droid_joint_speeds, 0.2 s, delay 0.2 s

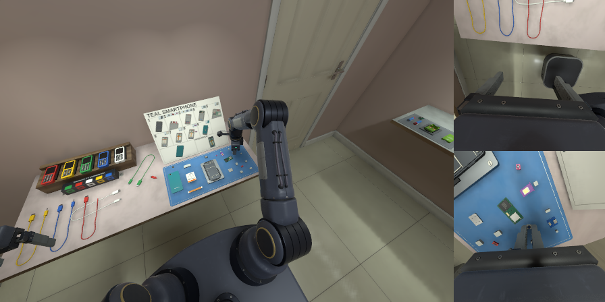R joints 6 54 -12 75 -13 49 -71, 565 -312 26, -1 0 -100, 92 -39 -1, 9. L joints 31 4 -5 101 -17 63 -30, 324 469 225, 0 0 -100, 0 -100 0, 110. Torso joints 528. Base. Head -24 50. Camera 43 -31 736, 59 -26 -77, -40 -92 0

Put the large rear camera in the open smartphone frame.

[-0.48, 0.11, -0.21, 0.02, 0.38, 0.14, 1.41, 0.94, 0.00, 0.00, 0.00, 0.00, 0.00, 0.00, 0.00, 0.00, 0.000, 0.000, 0.000, 0.00, 0.00, 0.00]
